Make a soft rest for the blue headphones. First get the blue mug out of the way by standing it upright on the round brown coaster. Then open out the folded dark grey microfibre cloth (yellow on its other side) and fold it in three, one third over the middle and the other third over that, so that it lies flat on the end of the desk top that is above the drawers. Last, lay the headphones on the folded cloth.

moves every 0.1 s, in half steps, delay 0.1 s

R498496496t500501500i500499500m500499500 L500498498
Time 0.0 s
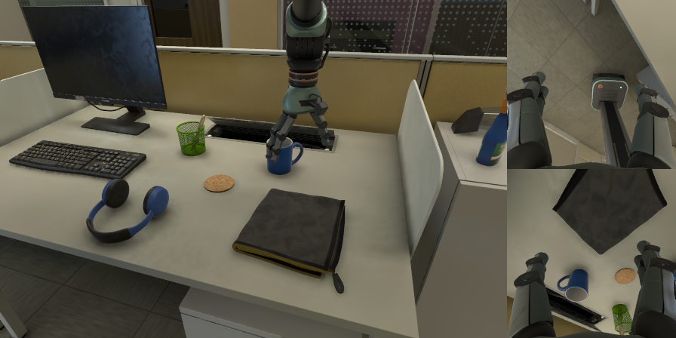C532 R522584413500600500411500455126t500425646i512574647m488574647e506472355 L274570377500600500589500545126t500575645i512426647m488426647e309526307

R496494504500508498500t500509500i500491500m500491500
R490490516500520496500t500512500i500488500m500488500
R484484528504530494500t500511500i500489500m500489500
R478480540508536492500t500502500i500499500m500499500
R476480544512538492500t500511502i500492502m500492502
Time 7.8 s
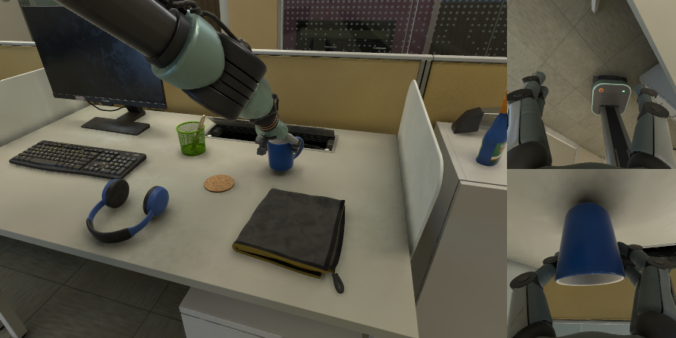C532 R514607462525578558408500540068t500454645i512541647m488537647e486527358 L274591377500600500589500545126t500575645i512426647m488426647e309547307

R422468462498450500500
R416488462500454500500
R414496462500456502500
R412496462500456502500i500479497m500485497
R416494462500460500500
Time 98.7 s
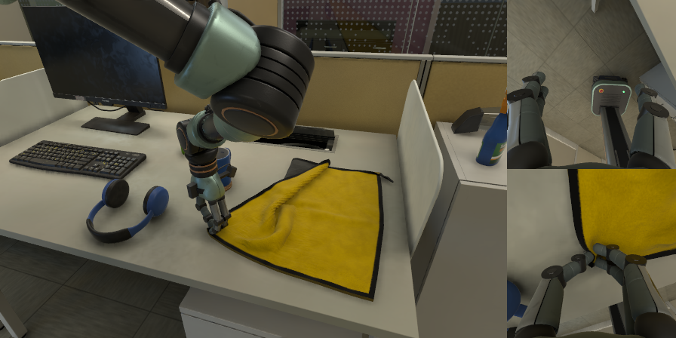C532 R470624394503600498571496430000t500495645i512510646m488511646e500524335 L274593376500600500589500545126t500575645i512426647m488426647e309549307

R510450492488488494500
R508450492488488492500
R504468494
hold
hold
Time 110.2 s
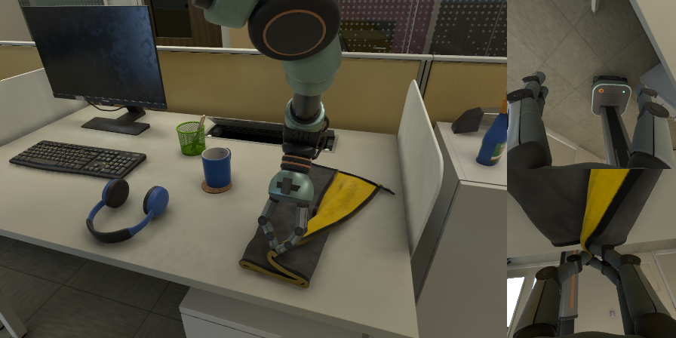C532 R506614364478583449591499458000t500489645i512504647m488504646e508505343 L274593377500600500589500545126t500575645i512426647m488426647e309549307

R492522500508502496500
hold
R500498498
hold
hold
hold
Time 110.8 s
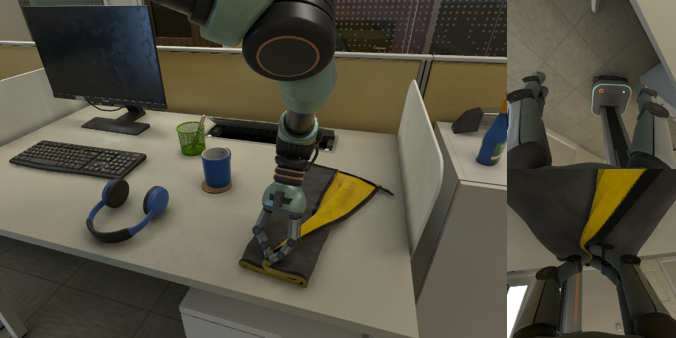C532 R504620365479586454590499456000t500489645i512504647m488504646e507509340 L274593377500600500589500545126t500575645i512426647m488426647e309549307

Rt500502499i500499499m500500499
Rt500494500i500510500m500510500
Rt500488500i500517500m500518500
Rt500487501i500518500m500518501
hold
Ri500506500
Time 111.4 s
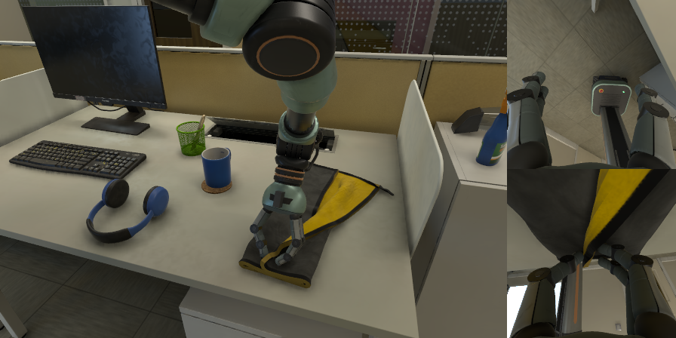C532 R504620365479586454590499456024t500478645i512519646m488519646e507509340 L274593377500600500589500545126t500575645i512426647m488426647e309549307

Rt500499500m500502500
R500496498
R500474498486502504500
R502448500472504510500
R510424512470500508500
R520412524474496504500
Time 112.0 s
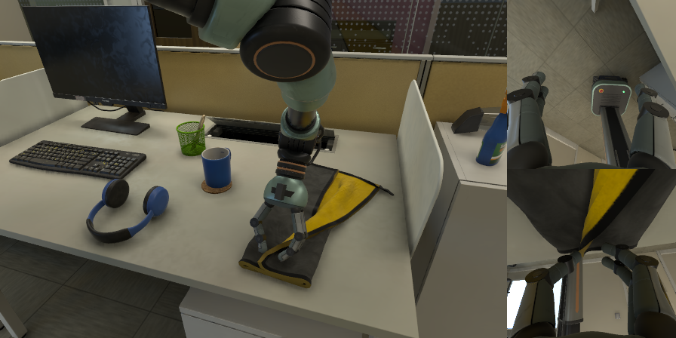C532 R505614365475581446589497455030t500476645i512523646m488523647e506510342 L274593377500600500589500545126t500575645i512426647m488426647e309549307

R540422544488498494500
R558442562502500484500
R566452570510502480500
R566456572516506480500
R568458570520506478500
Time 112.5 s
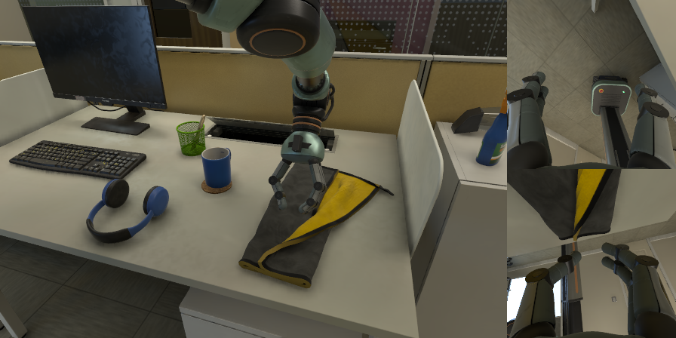C532 R517596379481578440589487456030t500476645i512523646m488523647e504505352 L274593377500600500589500545126t500575645i512426647m488426647e309549307

R572458570524506476500
R572460566526508478500
R576460566528508476500
R576466564530506476500
R578468562532506474500
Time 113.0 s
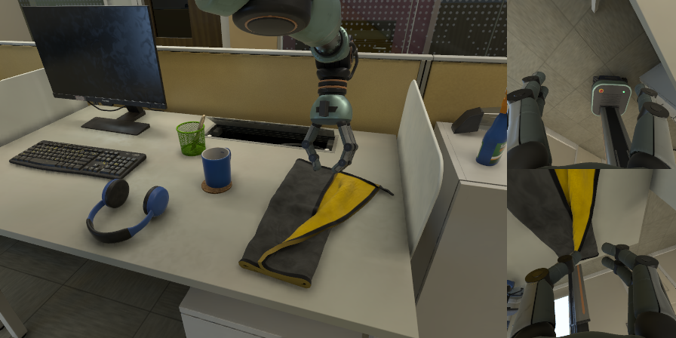C532 R537586399495592460582480446030t500476645i512523646m488523647e503500359 L274593377500600500589500545126t500575645i512426647m488426647e309549307

R582468558534504474500
R584468556536502472500
R582472556536498470500
R580474556536494470500
R568478548532494474500
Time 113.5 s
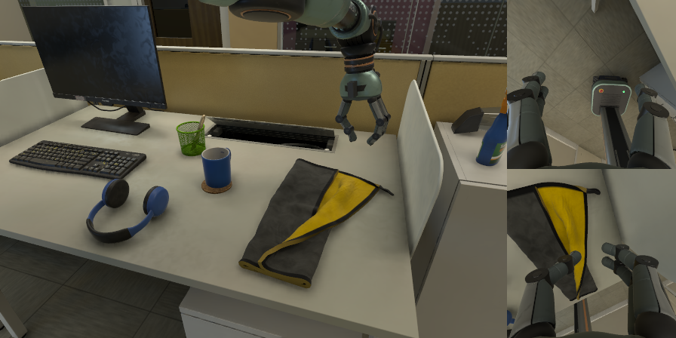C532 R560578417518598490575480437030t500476645i512523646m488523647e502498362 L274593377500600500589500545126t500575645i512426647m488426647e309549307

R550484534526494480500
R526490518516496488500
R508494504
hold
hold
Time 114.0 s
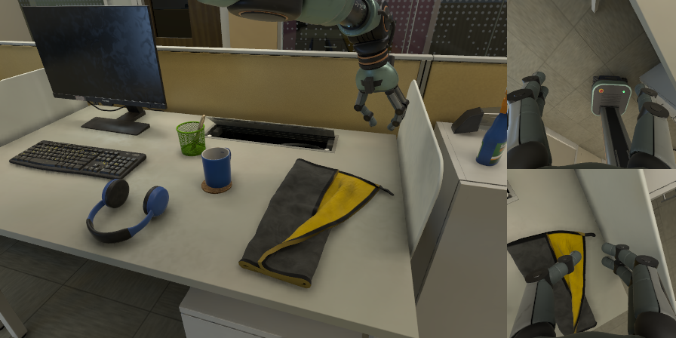C532 R573574426532594510574481436030t500476645i512523646m488523647e501498363 L274593377500600500589500545126t500575645i512426647m488426647e309549307

hold
hold
hold
R496496494
hold
hold
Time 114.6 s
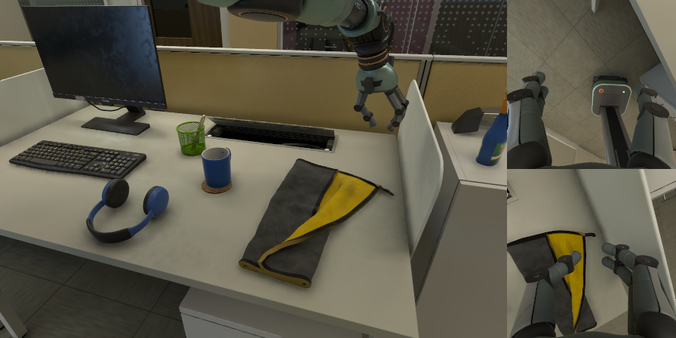C532 R572575426532594510574481436030t500476645i512523646m488523647e502498363 L274593377500600500589500545126t500575645i512426647m488426647e309549307

hold
R498500496 L500502498
R498508496e498512500 L500510498e500510500
R498520496e500524500 L500522496e500524500
R498532496e500536500 L500534496e500536500
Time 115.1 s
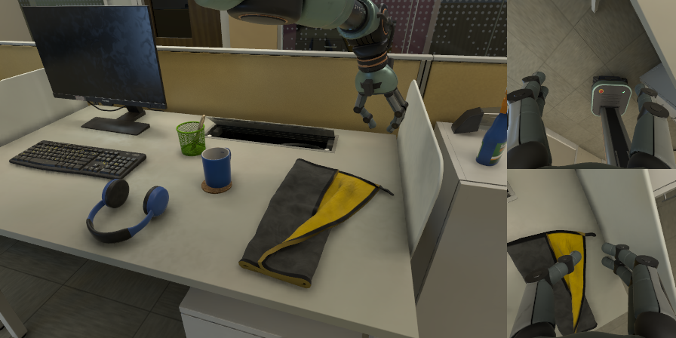C532 R572577426532594510574481436030t500476645i512523646m488523647e502499363 L275595377500600500589500545126t500575645i512426647m488426647e309550307

R498542496e496548504 L498544498e500540500
R498546496e492554506 L498548498e500540500
R498542496e494548504 L498544498e500540500
R498536496e498542502 L500538498e500540502
R498534496e500540500 L500536498e500540502
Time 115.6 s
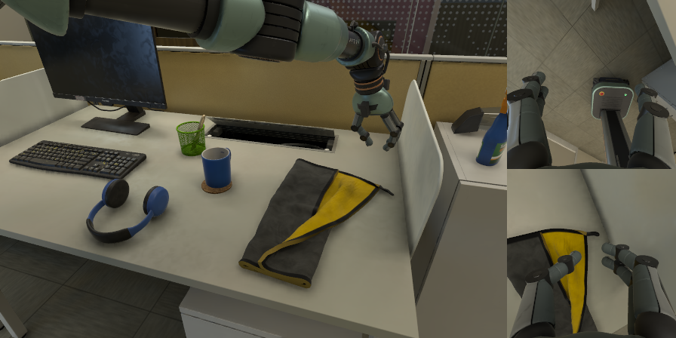C532 R572589425532594510574481436030t500476645i512523646m488523647e501511363 L274607377500600500589500545126t500575645i512426647m488426647e309561306

R498536496e500542500 L500538496e500542502
R498540496e498546502 L500542498e500542500
R498540496e498546502 L500542498e500542502
R498536498e500540500 L500538498e500540502
R498536496e500540500 L498538498e500540502
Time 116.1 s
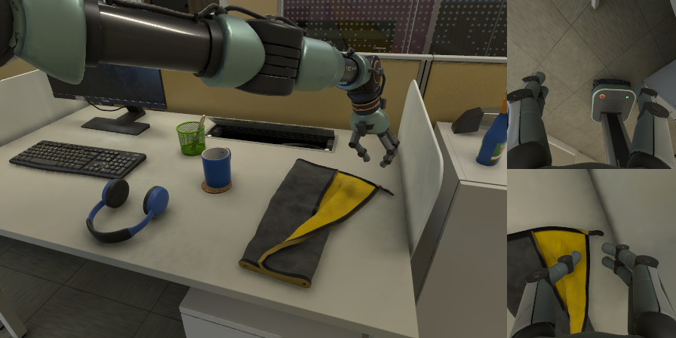C532 R572600425532594510574481436030t500476645i512523646m488523647e501523364 L275619377500600500589500545126t500575645i512426647m488426647e309572306

R498540496e498544502 L498542498e500540500
R498538496e498542502 L498538498e500540500
R496536496e500540500 L500538498e500540502
R498528496e504532496 L500532498e500540502
R498516496e508520494 L500520498e500534502
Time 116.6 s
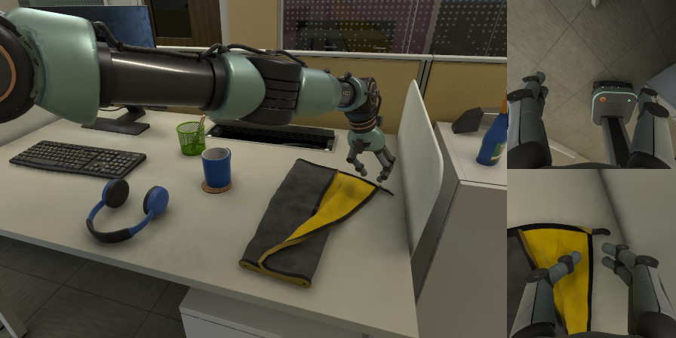C532 R572612425532594510574481436030t500476645i512523646m488523647e501534364 L274630377500600500589500545126t500575645i512426647m488426647e309583306

R498506496
hold
hold
R498498496
hold
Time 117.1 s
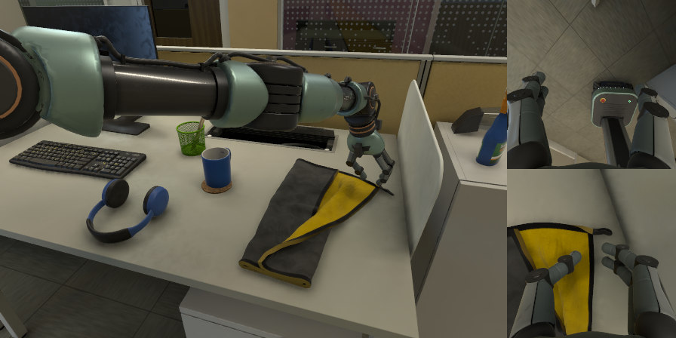C532 R572613425532594510574481436030t500476645i512523646m488523647e502536363 L274631377500600500589500545126t500575645i512426647m488426647e309587307

R498500496500498500500
R498512494502494500500
R498526494504490498500
R498534496506488496500
R498534496508486496500
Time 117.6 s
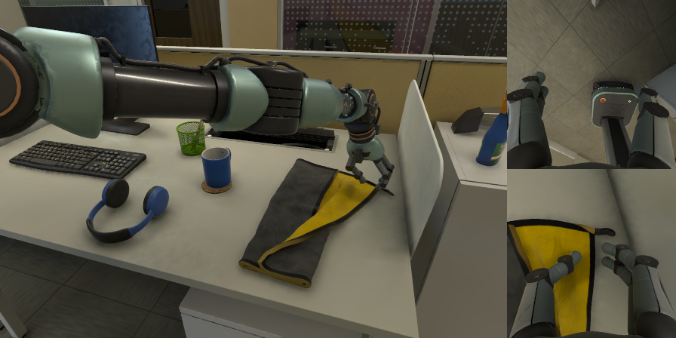C532 R572618425533594513578481440030t500476645i512523646m488523647e502538362 L274632377500600500589500545126t500575645i512426647m488426647e309587307

R498530496510490496500
R498526496510494494500
R496516496
Rt500503501i500497500m500496500
Rt500503501i500496500m500495500
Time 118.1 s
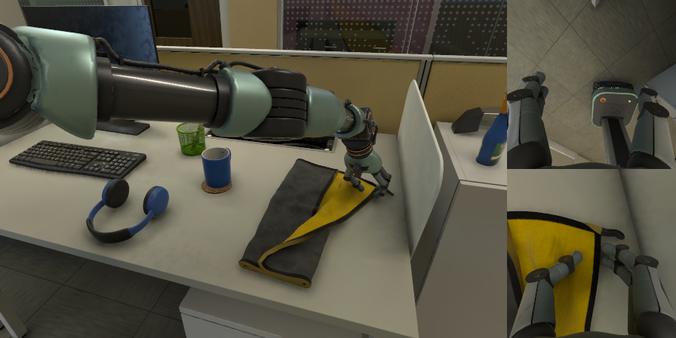C532 R572623426535591522581483444027t500479644i512523646m488523647e504539358 L274632376500600500589500545126t500575645i512426647m488426647e309587307

Rt500503501i500496500m500495500
Rt500503501i500496500m500495500
Rt500503501i500496500m500495500
Ri500496500m500495500
Rt500503501i500496500m500495500
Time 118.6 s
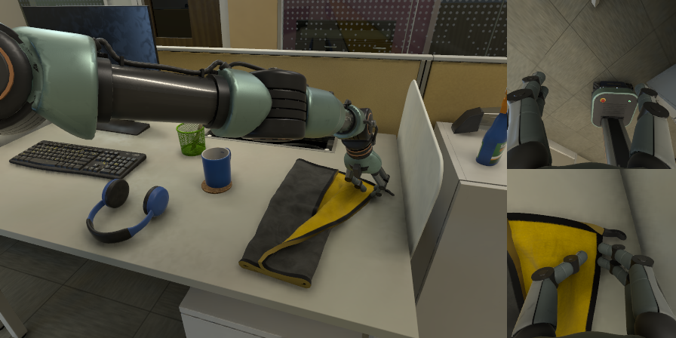C532 R572624426535591522581483444013t500486644i512517646m488516647e504539358 L274632377500600500589500545126t500575645i512426647m488426647e309587307

Rt500502501i500496500m500495500
Rt500503501i500496500m500495500
Rt500503501i500496501m500494500
Rt500504500i500496500m500493499
Rt500504500i500495500m500493499
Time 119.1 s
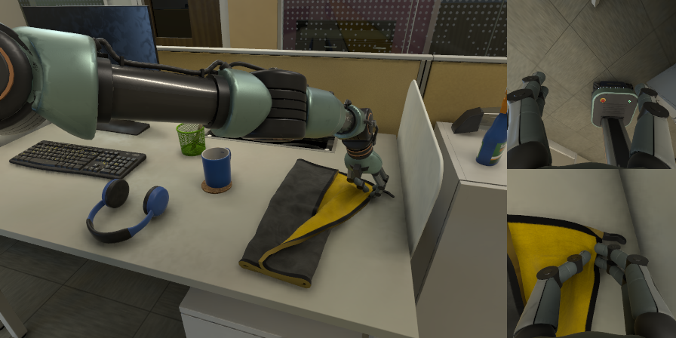C532 R572624425535591522581482444004t500491645i512512647m488512647e504539358 L274632377500600500589500545126t500575645i512426647m488426647e309587307

R498506496t500504500i500494499m500493499
Rt500504500i500495500
Rt500505500i500495500m500493499
Rt500506500i500495500m500492499
Rt500501500i500495500m500496499
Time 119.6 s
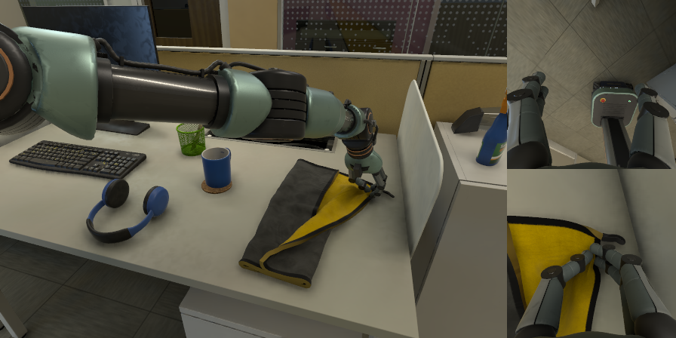C532 R572623425535591521581482444000t500493646i512506647m488511648e504539358 L274632377500600500589500545126t500575645i512426647m488426647e309587307

Rt500506497i500497498m500492497
Rt500512494i500492496m500487495
Rt500518491i500488494m500482493
Rt500519490i500488494m500481492
hold
R496504496
R492484502494502506500
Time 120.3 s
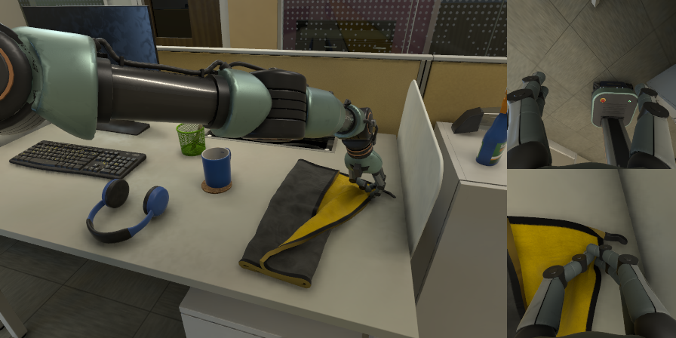C532 R572623425535591521581482444000t500496646i512501646m488511648e504539358 L274632377500600500589500545126t500575645i512426647m488426647e309587307

R488462508486506508500
R488446510486508508500t500515492i500491496m500483493
R488446504490508506500t500510495i500495498m500487495
R492466498t500509496i500496499m500488496
R498484496498502502500i500496498
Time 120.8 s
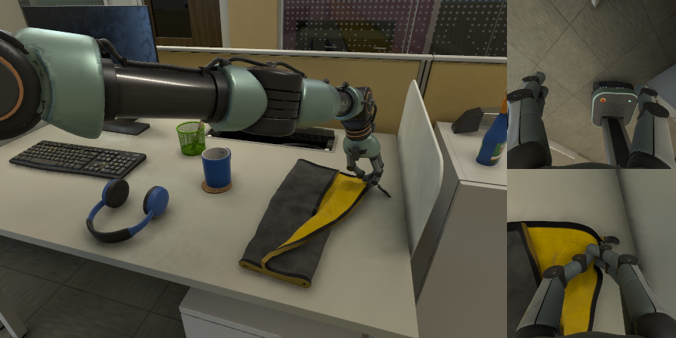C532 R570615427531595511579481442000t500496646i512501646m488511648e501537363 L274632377500600500589500545126t500575645i512426647m488426647e309587307

R498498496
hold
hold
hold
hold
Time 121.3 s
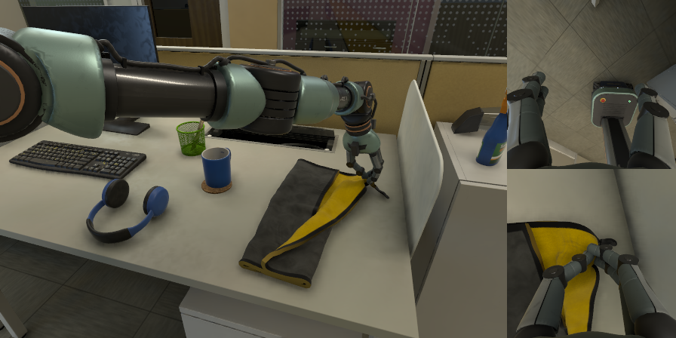C532 R569614427530595510579481441000t500495646i512502646m488511649e501538364 L274632377500600500589500545126t500575645i512426647m488426647e309587307

hold
R482480512490492494500
R464462528480484488500
R448452540482482488500
R434454548486482492500
R426466552490482492500
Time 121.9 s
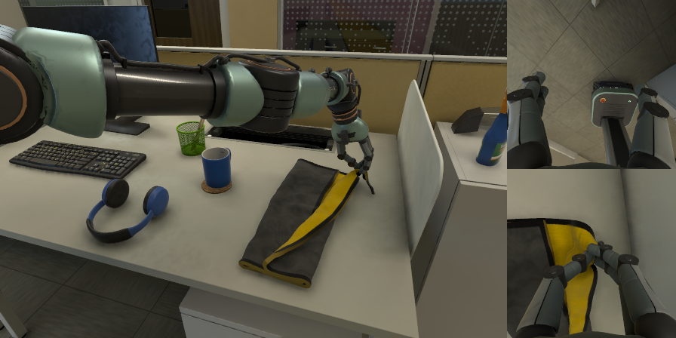C532 R565609432534594504582472450000t500495646i512502646m488510649e500536366 L274632377500600500589500545126t500575645i512426647m488426647e309587307

R420482556494480492500
R420504556500480492500
R424524554504480492500
R438544542504482490500
R454554530506482488500
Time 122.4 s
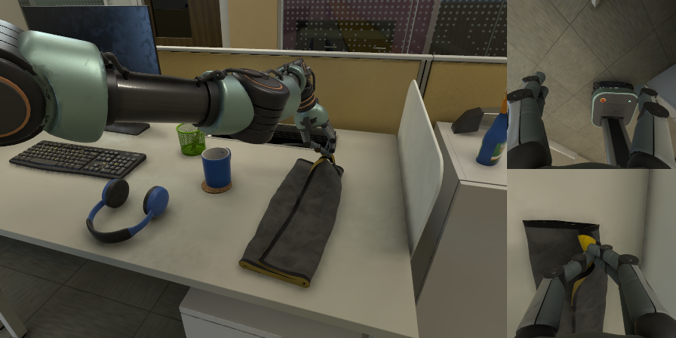C532 R543606449542591506587462468000t500496646i512502646m488510649e495543369 L274632377500600500589500545126t500575645i512426647m488426647e309588307

R470554518506484486500
R482548508504488486500
R492526500502494490500
hold
hold
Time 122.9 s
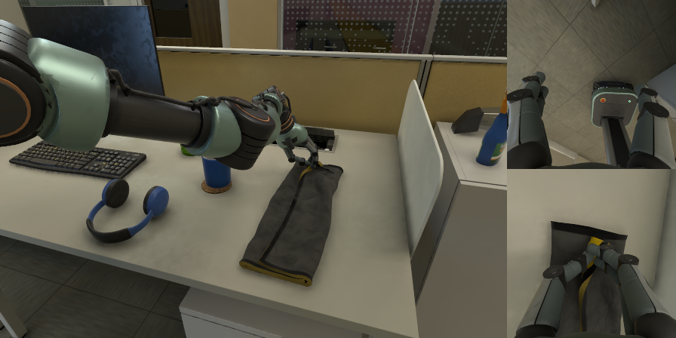C532 R535619454551585515585453477000t500495646i512502646m488510649e490554369 L274632377500600500589500545126t500575645i512426647m488426647e309588307

hold
hold
R500498498
R502498498
hold
hold
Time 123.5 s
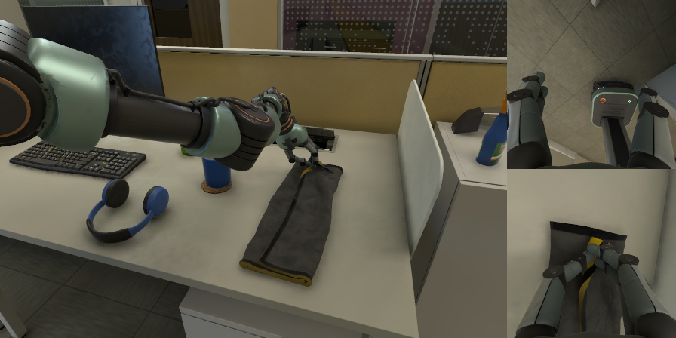C532 R535619454551585515585453477000t500495646i512502646m488510649e490554369 L274632377500600500589500545126t500575645i512426647m488426647e309588307

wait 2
Rt500507496i500497498m500491495
Rt500497498i500506500m500499497
Rt500485499i500515500m500509498
Rt500483500i500521501m500514499
Rt500481500m500514500
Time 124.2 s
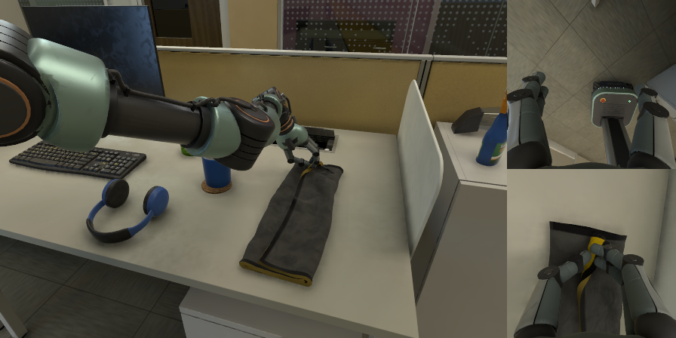C532 R536619454551585515585453477000t500491645i512506646m488511647e490554369 L274632377500600500589500545126t500575645i512426647m488426647e309588307

Rt500490500m500509500
Rm500503500
hold
R498488498498500500500
R496474498498500502500
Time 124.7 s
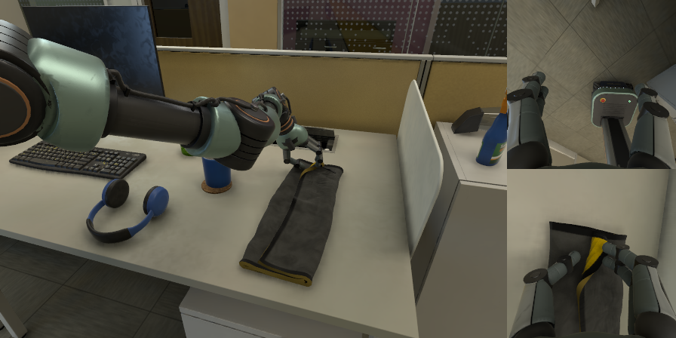C532 R536619454551585515585453477032t500475645i512524647m488524647e490554369 L274632377500600500589500545126t500575645i512426647m488426647e309588307

R492458498496502502500
R488442496494504502500
R486438498494504502500
R490448498
R492466498
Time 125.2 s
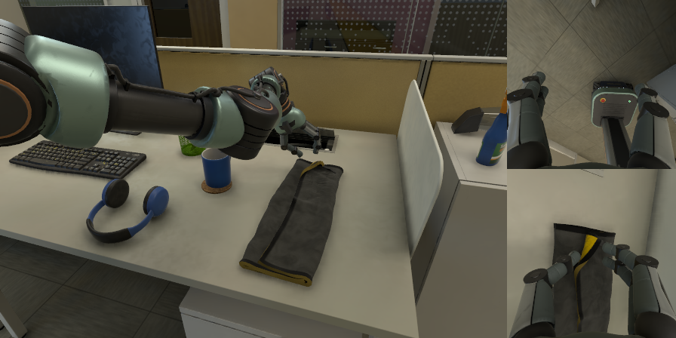C532 R533606455550586510585453478032t500475645i512524647m488524647e492550370 L274632377500600500589500545126t500575645i512426647m488426647e309588307

R496484496
hold
hold
hold
R510500488490482506500t500507500i500492500m500492500
R520504480480464512500t500511500i500488500m500488500
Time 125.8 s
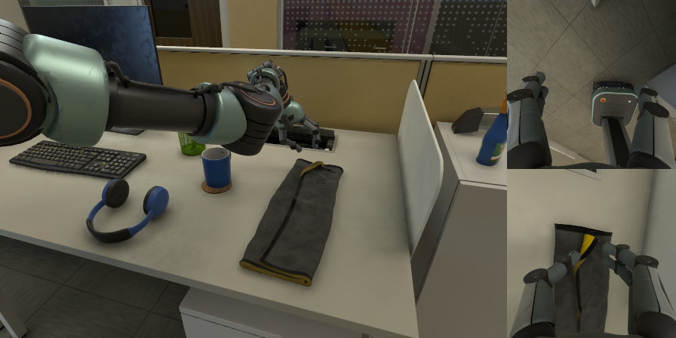C532 R532604455550586510585453478032t500475645i512524647m488524647e493548370 L274632377500600500589500545126t500575645i512426647m488426647e309588307

R530506472478460514500t500511501
R534508468480460514500t500504499i500496499m500496499
R536508466484462512500t500502500i500497500m500497500
R536510466484462510500t500504499i500496499m500497499
R536512464486464510500t500509497i500492498m500492498
